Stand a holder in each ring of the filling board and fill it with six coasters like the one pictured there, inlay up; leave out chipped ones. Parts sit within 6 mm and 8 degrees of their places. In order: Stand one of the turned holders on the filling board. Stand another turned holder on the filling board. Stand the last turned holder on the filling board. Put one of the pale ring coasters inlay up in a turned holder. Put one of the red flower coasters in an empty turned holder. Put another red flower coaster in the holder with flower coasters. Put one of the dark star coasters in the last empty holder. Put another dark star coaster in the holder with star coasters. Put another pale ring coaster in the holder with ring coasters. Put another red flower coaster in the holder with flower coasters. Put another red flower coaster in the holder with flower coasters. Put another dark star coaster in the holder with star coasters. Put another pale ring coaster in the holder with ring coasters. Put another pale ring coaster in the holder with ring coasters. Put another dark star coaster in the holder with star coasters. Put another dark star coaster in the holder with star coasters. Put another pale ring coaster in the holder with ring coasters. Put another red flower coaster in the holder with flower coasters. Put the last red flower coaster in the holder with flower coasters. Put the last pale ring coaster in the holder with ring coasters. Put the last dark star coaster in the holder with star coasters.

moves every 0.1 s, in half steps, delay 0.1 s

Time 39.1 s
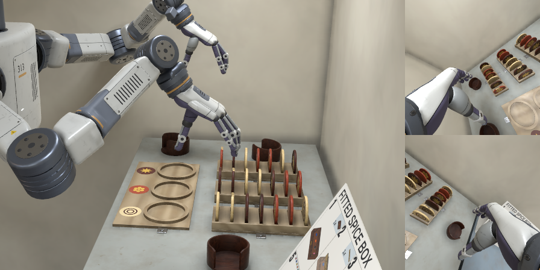C519 R504611549500600500600500494096t515488623i521606624m504606625r487607622l472604602e432600492 L503599676500600500400500506096t515512623i521394624m504394625r487393622l472396602e435596733

hold
R500496500 L500494500
R500482500e500482500 L500482500e500482500
R500464500e500464500 L500464500e500464500
R500448500e500452500 L500450500e500452500
R498444500e502450500 L498444500e502450498
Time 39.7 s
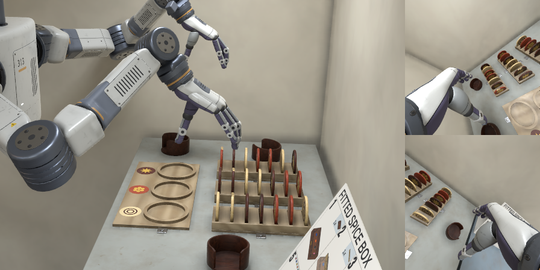C519 R505606549500600500600500494096t515488623i521606624m504606625r487607622l472604602e432596492 L503594676500600500400500506096t515512623i521394624m504394625r487393622l472396602e435592733

R500450500e502452500 L500450500e502454498
R500458500e500456500 L500456500e500458500
R502460500e498458500 L500462500e498458502
R500468500e496462497 L500468500e495460503
R500484500e496478497 L500484500e495476503
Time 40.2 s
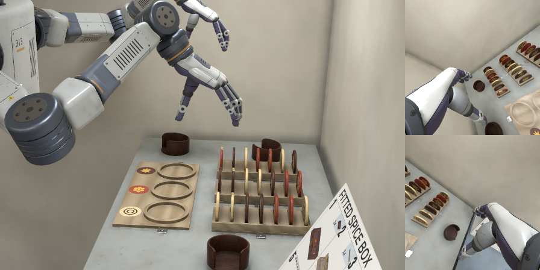C519 R505594549500600500600500494096t515488623i521606624m504606625r487607622l472604602e433584493 L503582676500600500400500506096t515512623i521394624m504394625r487393622l472396602e435580732

hold
hold
hold
R500498500
hold
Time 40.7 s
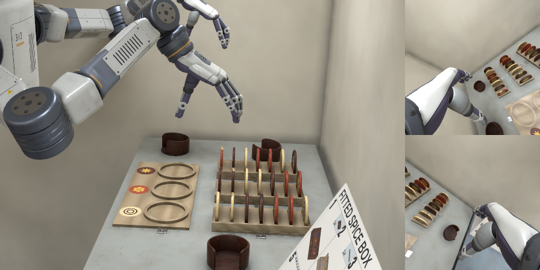C519 R505593549500600500600500494096t515488623i521606624m504606625r487607622l472604602e432581492 L503581676500600500400500506096t515512623i521394624m504394625r487393622l472396602e435577733

B500499497
B500496486
B500492470
B500488454
B501485442
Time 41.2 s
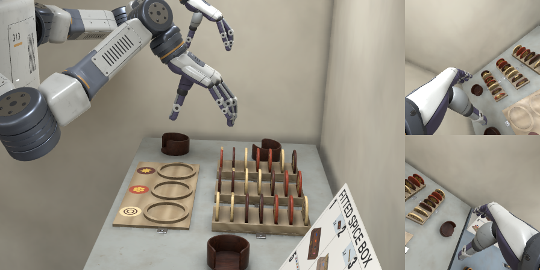C519 R500593539500600499599500488096t515488623i521606624m504606625r487607622l472604602e427581488 L507581666500600499401500511096t515512623i521394624m504394625r487393622l472396602e440577728

B502483434
B502483431
B502483433
B503485440
B504488451
